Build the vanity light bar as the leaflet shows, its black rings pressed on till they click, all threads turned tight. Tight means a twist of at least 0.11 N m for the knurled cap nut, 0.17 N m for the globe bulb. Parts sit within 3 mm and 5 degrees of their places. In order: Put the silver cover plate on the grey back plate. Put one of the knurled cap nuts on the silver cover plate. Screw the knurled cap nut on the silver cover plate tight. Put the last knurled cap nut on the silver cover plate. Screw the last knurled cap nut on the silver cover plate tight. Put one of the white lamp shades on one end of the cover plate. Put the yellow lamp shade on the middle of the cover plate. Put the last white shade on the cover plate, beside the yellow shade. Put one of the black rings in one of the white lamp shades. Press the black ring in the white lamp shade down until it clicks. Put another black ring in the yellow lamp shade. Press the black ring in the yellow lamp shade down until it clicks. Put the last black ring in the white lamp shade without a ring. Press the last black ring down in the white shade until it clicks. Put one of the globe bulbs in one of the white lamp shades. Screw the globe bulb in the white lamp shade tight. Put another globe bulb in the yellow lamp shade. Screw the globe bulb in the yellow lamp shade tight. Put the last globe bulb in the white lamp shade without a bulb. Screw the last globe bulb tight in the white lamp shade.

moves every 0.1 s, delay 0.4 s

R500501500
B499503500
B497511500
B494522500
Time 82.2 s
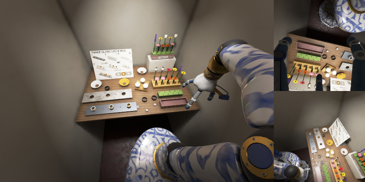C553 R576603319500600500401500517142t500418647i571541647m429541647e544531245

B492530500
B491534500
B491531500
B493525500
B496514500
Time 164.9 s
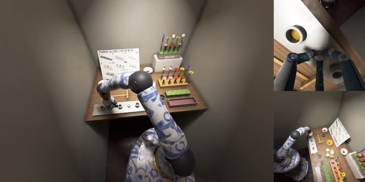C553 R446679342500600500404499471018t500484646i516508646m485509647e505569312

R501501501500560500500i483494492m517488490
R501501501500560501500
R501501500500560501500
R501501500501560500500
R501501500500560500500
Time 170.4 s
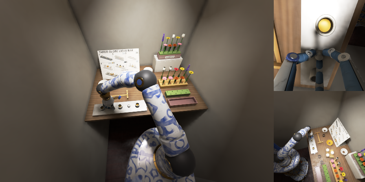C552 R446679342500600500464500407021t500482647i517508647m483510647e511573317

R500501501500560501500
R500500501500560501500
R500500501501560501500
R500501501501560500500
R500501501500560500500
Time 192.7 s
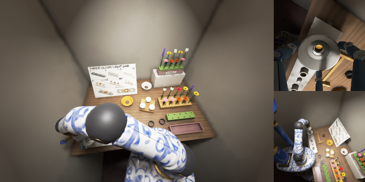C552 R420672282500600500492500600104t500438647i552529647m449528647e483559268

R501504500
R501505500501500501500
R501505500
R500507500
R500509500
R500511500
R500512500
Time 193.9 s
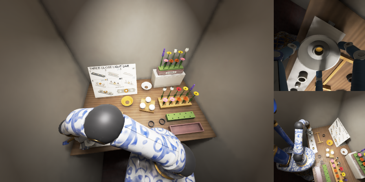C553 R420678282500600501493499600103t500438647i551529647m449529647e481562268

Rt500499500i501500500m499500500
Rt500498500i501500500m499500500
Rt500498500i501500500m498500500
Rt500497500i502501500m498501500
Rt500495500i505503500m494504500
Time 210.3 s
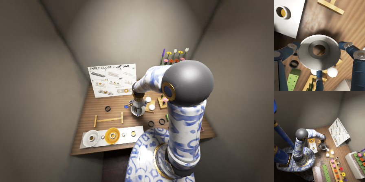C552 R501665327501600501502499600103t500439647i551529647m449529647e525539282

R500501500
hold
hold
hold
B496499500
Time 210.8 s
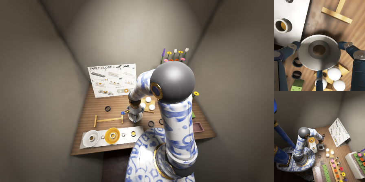C553 R498672323500600500505500600103t500439647i551529647m449529647e521541285

B484495500
B470491500
B461489499
B464490499
B477493500
hold
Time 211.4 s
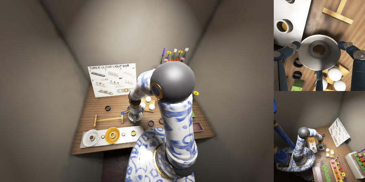C553 R498672322500600500505500600103t500439647i551529647m449530647e522541282

hold
hold
hold
hold
hold
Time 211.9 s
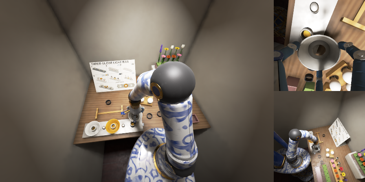C552 R498672323500600500505500600103t500439647i551529647m449529647e521541285

R498499494500498500500
R496496487500496500500
R493493479500494500500
R491492474500493500500
R491496473500492500500
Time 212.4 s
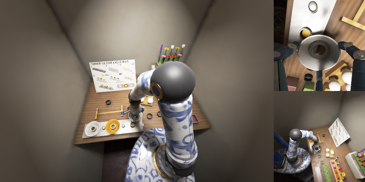C553 R498672322500600500505500600103t500439647i551529647m449530647e522540284

R492501476500493500500
R494507484499494500500
R497510491499496500500
R499509497
R500504499500499500500
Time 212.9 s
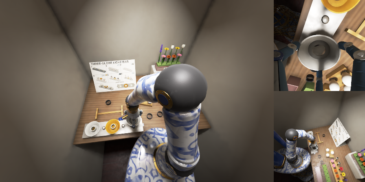C552 R494669312500600501494499600103t500439647i551529647m449529647e523537278

hold
hold
R500502501
R499504501500500499500
R499505501
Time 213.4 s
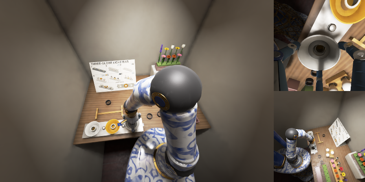C553 R493672307500600500488500599103t500439647i551529647m449529647e521538278

R499505501501500498500
R500507501
R500509501
R500511500
R500512500i491494500
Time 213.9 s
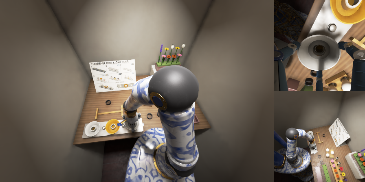C553 R493673308501600500487500599103t500439647i551529647m449529647e519539279

R500513500
R500512500
R500509500
R500506500t500505500i493496500m507496500
Rt500502500i498499500m502499500
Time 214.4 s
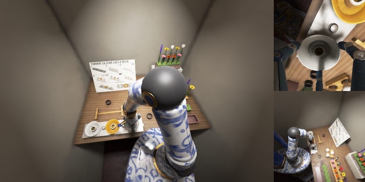C552 R493678308502600501488499599103t500439647i551529647m449529647e515542282

Rt500499500i501500500m499500500
Rt500499500i501501500m499501500
Rt500498500i501501500m498501500
Rt500498500i502501500m498501500
Rt500495500i505503500m495503500
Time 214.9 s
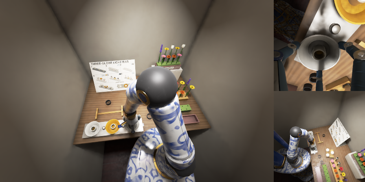C553 R493681308502600501488499599106t500437647i553529647m448530647e513543284

Ri505503500m495503500
Ri504503500m495503500
hold
hold
hold
hold
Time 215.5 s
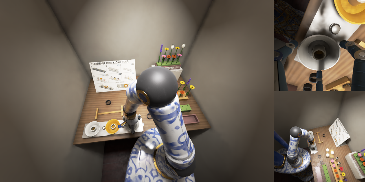C553 R493681308502600501488499599116t500433647i557532647m444533647e513543284

hold
R501493500
R502485501t500505500i499499500m501499500
R510483504t500510500i494497500m506496500
R519487510t500513500i491495500m509495500
R531493518499501501500t500509500i490495500m509495500
R541497523t500505500i491495500m509495500
R549501527t500503500i490495500m509495500
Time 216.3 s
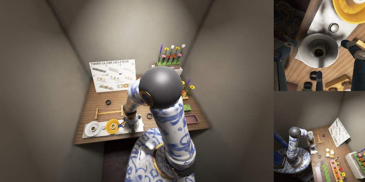C552 R493677309502600501487499599117t500434647i558533647m442534647e517540281

R552504528500501500500t500504500i490494500m509495500
R548508526t500506500i490494500m510494500
R540510523500501500500t500507500i491495500m510494500
R528511516t500508500i495497500m504497500
R517511510t500506500i499499500
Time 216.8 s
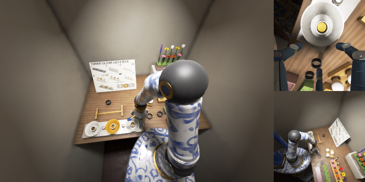C552 R512674319500600500488500599088t500446647i544526647m455526647e530539286

R508507504i494496499m506497499
Ri499499500m502499500
R500501500t500501500i498499500m502499500
Rt500506499i496498499m505497499
Rt500502500i501501500m499500500
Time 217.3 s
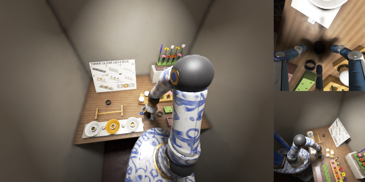C553 R528678328500600499490500599068t500456647i535520647m464520647e536542294

Rt500503500m499501500
R500504499
R500508499
R500512499
R500515500
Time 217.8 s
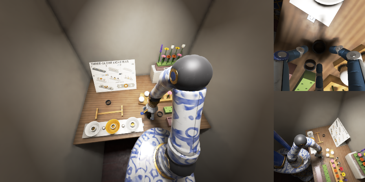C553 R528678329500600500490500599059t500460646i532518646m468518647e536542294

R500517500t500501500i498499500m502499500
R500518500t500505499i493496498m507496498
R500516500t500505500i496497500m504497500
R500512500t500505500i496498500m504498500
R500508500t500504501i497498501m503498501
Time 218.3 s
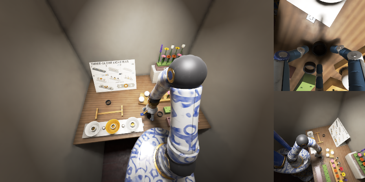C552 R528684328500600500490500599061t500461647i533519647m467519647e535546300

Rt500504500i496498500m504498500
Rt500505500i496498500m504498500
Rt500501500i499500500m501500500
Rt500504499i494497498m506497498
Rt500508497i489493496m511493496
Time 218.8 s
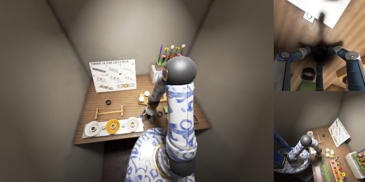C553 R528690328500600500490500599048t500468647i528516647m472516647e534549304

Rt500512496i485491494m515491494
R499496499t500511496
R499488499
R493480496
R483476490
R471474483
R461475478500499501500
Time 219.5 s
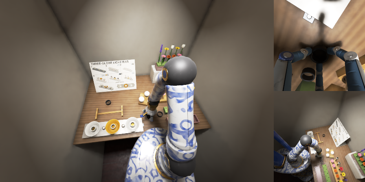C553 R528687328500600500490500599043t500471646i526515646m474515646e534547302

R455478475
R453482473
R455486474
R460491477
R469497483
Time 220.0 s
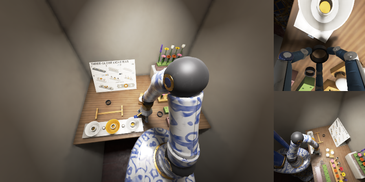C552 R512674319500600500489499599043t500471646i526515646m474515646e529539285

R478502489
R488504494
R495504497
R499502499500499501500
hold
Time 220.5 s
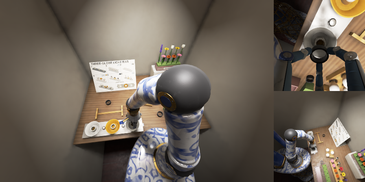C552 R494670308500600500489500599043t500471646i526515646m474515646e523537277

hold
R501505500
R500509500
R500513500
R500515500
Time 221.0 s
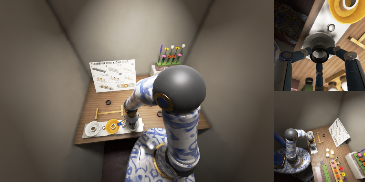C552 R493670308499600500488500599043t500471646i526515646m474515646e522538277

R500514500
R500512500
R500510500500500500500
R500510500i486493495m514493495
R500510500
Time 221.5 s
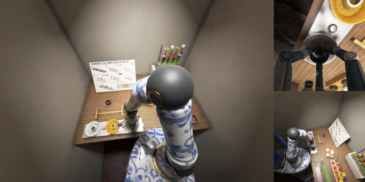C553 R493676308499600500488500599043t500471646i526515646m474515646e518540282

R500509500t500507498i489495496m511495496
R500507499t500502499i496498499m504498499
R500505500t500499500i501500500m499500500
Rt500499500m499500500
Rt500498500i502501500m499501500
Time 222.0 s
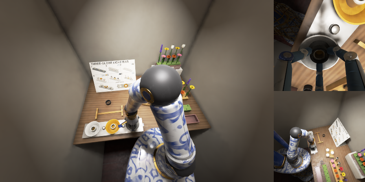C553 R493681308499600500488500599043t500471646i526515646m474515646e515543285

R500498500t500498500i502501500m498501500
R501494500500500499500t500497500i502501500m497501500
R501491500i502501500m498501500
R500491500t500503500i497499500m503498500
R500494500t500505500i495498500m505498500
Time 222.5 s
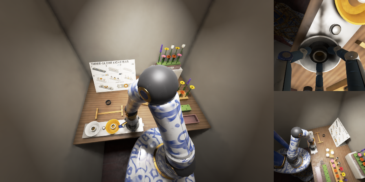C553 R493682308499600500488500599048t500468646i528516647m472516647e514543286

R500497500
R500499500t500505500i496497500m505498500
Rt500501500i498499500m502499500
Rt500505499i494496498m506496498
Rt500501500i499499500m501499500
